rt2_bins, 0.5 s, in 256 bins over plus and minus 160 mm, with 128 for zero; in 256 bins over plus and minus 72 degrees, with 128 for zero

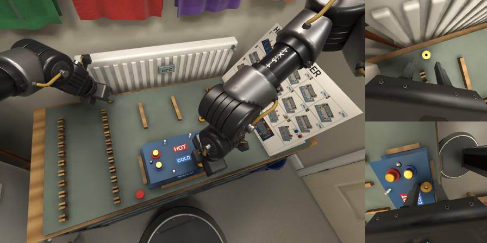R 368 -90 103, 0 0 -100, -100 -3 0, 36. L 712 165 85, 35 -20 -92, -51 -86 0, 46. Base. Camera 267 73 638, 42 -25 -87, -32 -94 12

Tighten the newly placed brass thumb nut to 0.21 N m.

0 128 128 128 128 128 228 171 128 128 128 128 128 128 149 128 128 128
